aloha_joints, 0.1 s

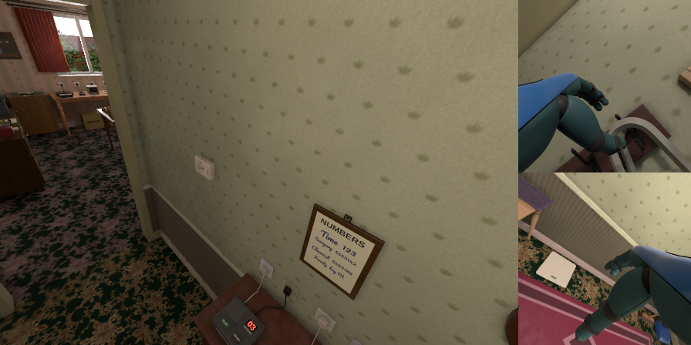R joints -54 13 -4 129 3 -41 11, 210 -301 904, 0 -4 -100, 98 -19 0, 96, tips 15 -12 123, 21 106 124, 4 106 125. L joints 72 25 6 84 13 -51 9, 747 204 1686, 94 -9 -34, -34 4 -94, 60, tips 15 -9 124, 21 -84 125, 4 -84 125. Torso joints 822. Base. Camera -599 -702 1914, -65 -58 -50, -70 71 9
[1.263, 0.438, 0.103, 1.473, 0.235, -0.884, 0.159, 0.62, 0.015, -0.009, 0.124, 0.021, -0.084, 0.125, 0.004, -0.084, 0.125, -0.937, 0.223, -0.066, 2.258, 0.046, -0.708, 0.196, 1.00, 0.015, -0.012, 0.123, 0.021, 0.106, 0.124, 0.004, 0.106, 0.125, 0.822, 0.000, 0.000, 0.000]

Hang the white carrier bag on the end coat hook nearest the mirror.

[1.263, 0.441, 0.105, 1.489, 0.236, -0.901, 0.162, 0.63, 0.015, -0.009, 0.124, 0.021, -0.084, 0.125, 0.004, -0.085, 0.125, -0.936, 0.223, -0.066, 2.257, 0.046, -0.709, 0.196, 1.00, 0.015, -0.012, 0.123, 0.021, 0.106, 0.124, 0.004, 0.106, 0.125, 0.822, 0.000, 0.000, 0.000]
